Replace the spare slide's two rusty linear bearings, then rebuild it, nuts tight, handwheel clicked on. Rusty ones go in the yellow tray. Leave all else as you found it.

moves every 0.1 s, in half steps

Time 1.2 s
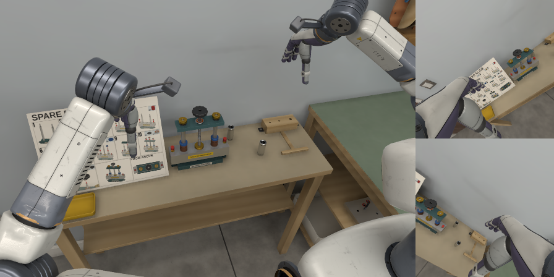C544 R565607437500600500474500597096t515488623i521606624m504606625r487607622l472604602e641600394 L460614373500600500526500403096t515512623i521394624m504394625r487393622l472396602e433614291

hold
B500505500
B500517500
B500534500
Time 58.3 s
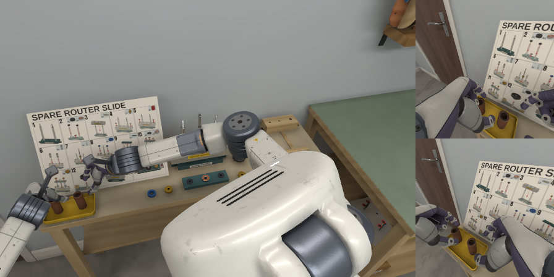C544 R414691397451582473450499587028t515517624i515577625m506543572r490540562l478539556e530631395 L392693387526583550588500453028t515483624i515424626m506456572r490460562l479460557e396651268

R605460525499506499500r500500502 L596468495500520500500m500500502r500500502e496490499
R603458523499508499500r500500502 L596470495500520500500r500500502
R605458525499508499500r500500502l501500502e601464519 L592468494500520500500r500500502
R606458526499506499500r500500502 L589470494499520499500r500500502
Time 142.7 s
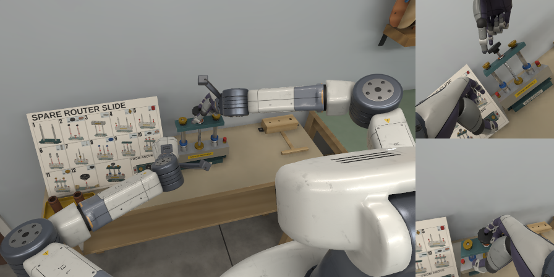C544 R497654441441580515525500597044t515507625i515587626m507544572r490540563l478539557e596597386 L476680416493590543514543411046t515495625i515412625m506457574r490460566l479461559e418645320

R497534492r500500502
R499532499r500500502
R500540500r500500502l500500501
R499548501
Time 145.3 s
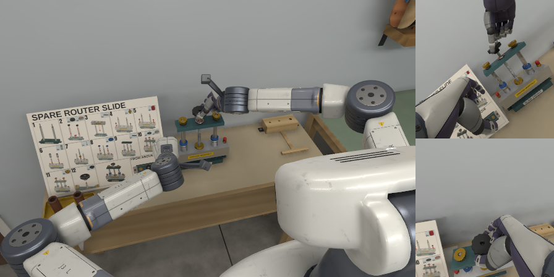C544 R499658450442580515524500597029t515516625i515577626m507543574r490540566l478539560e596602387 L476680417493590542514543411046t515495625i515412625m506457574r490460566l479461559e418645320

Rt502518496i503478495m500500497r500500497
Rt502522496i503478495m500500497r500500497l501500497
R500496500t502524495i503477494m500500497r500500497l501500497
R500490500m500500497r500500497
R500488500m500500497r500500497l500500498
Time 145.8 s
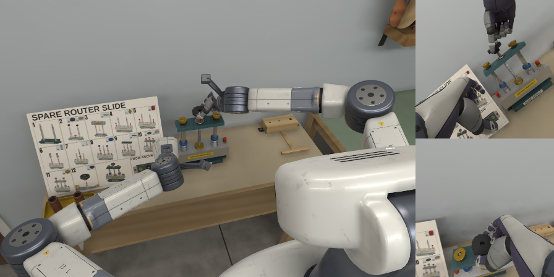C544 R499658450442580515524500597028t515516624i515575625m507543569r490540561l479540556e596602387 L476680417493590542514543411046t515495625i515412625m506457574r490460566l479461559e418645320

Rm500500497r500501497l500500498
hold
Rm500500497r500501497l500501498
hold
R500502500
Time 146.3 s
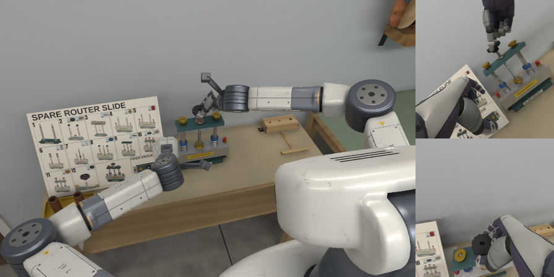C544 R499657450442580515524500597028t515516624i515575625m507543565r490541557l478540553e596601387 L476680417493590542514543411046t515495625i515412625m506457574r490460566l479461559e418645320

R500508500m500501498r500501499l500501498
R500510500
hold
Rm500501499r499501499
hold
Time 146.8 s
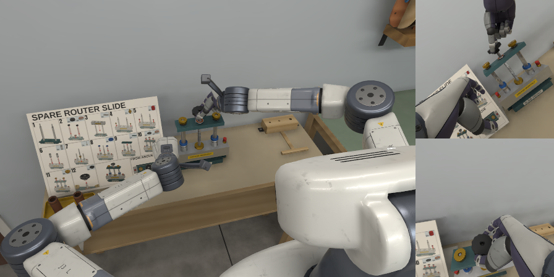C544 R499658450441580515524500597029t515516624i515575625m507545563r490542556l478541551e596602387 L476680417493590543514543411046t515495625i515412625m506457574r490460566l479461559e418645320

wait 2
Rt502518497i502482496
R499500499500502500500t500506499i500494499 L500500500500498500500
Rt500499500i500501500 L500498500
R499498499t500497500i500503500
Rt500495500i500505500 L500498500
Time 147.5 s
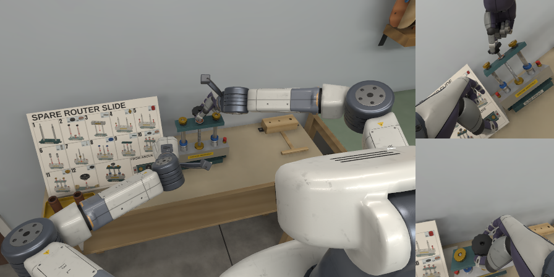C544 R499658450442580515525500597032t515514624i515577625m507545562r490543556l478541551e595602387 L476680417493590542515543411046t515495625i515412625m506457574r490460566l479461559e419645320

R500494500t500485500i500516500m500499505r500500503l500499504e499492499 L499496499
R500480500t500488500m500498507r500499503l500499503e501482496 L491490486
R504462498501496499500t500492500i500509500m500499508r500498507l501498506 L482482473500502500500
R524448489500492494500t500499500m500500506r500499504l501500503 L471468455
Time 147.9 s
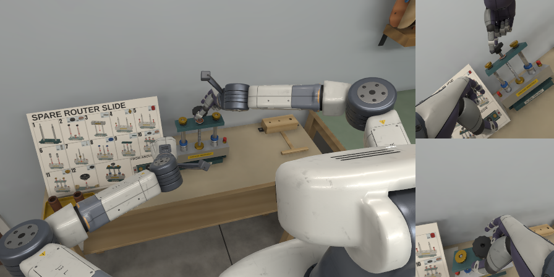C544 R499656450442580515525500597051t515502624i515592625m507543568r490542559l478540554e596599387 L475678415493590542515543411046t515495625i515412625m506457574r490460566l479461559e417644317

R546446479501486490500m500500505l500500503 L463458442
R569464468501480484500r500500502l500500502 L460452437
R585486463501474482500 L463454439
R592498462500472479500r500500502 L468462449500500500500
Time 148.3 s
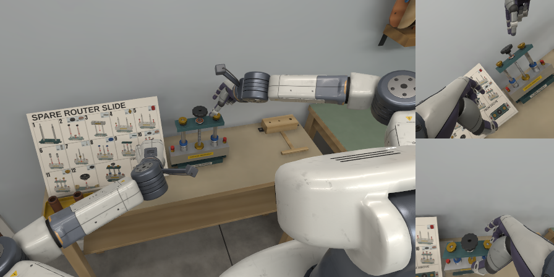C544 R512647444448585508511497599051t515502624i515592625m507543574r490541563l478539558e610593384 L466668402493590543514543411046t515495625i515412625m506457574r490460566l479461559e409638305

R590500460500472479500r500500502l501500501 L477474463
R590500460499472477500l501500501 L488486481
R592500459499472477500e582488464
R592500459500472479500r500499501l500500501e577488460
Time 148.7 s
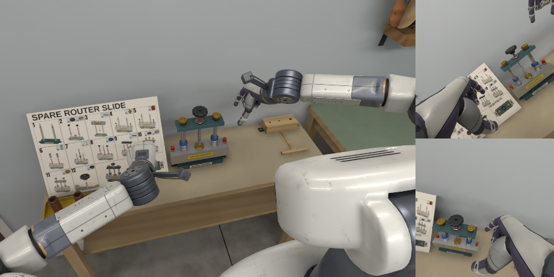C544 R532647436462592500491496600051t515502624i515592625m507543574r490541565l479539559e628591377 L463665396494590543514543411046t515495625i515412625m506457574r490460566l479461559e407635299

R589500459500472479500e576498458
R587500461500474479500e572506460 Le499492501
R582500464499476480500 L499500499
R565498470499480483500
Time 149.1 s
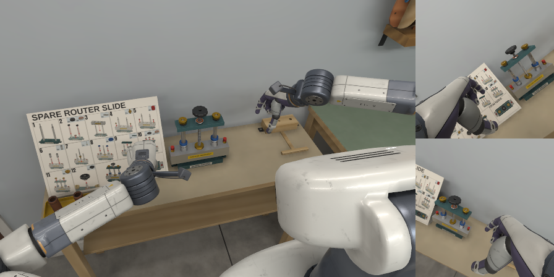C544 R550647427476597495472498596051t515502624i515592625m507543574r490540566l478539560e643591369 L463665397493590543514543411046t515495625i515412625m506457574r490460566l479461559e406634299

R547502478499484489500
R524500489500490494500
hold
hold
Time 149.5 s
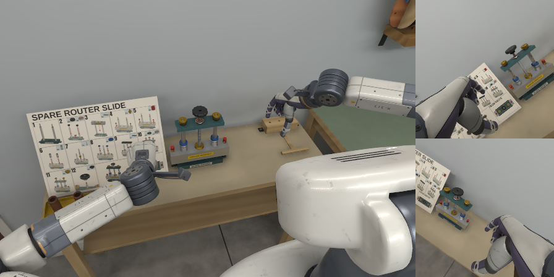C544 R557647424481598493465500594051t515502624i515592625m507543574r490540566l478539560e648593365 L463665396493590543514543411046t515495625i515412625m506457574r490460566l479461559e406634299

hold
hold
hold
hold
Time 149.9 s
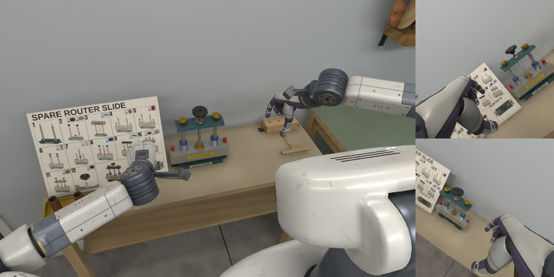C544 R557647424481598493465500594051t515502624i515592625m507543574r490540566l478539560e648592365 L463665396493590543514543411046t515495625i515412625m506457574r490460566l479461559e406634299

hold
hold
hold
hold
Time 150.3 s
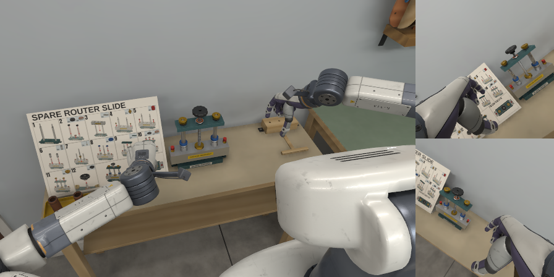C544 R557647424481598493465500594051t515502624i515592625m507543574r490540566l478539560e648592365 L463665396493590543514543411046t515495625i515412625m506457574r490460566l479461559e406634299

done
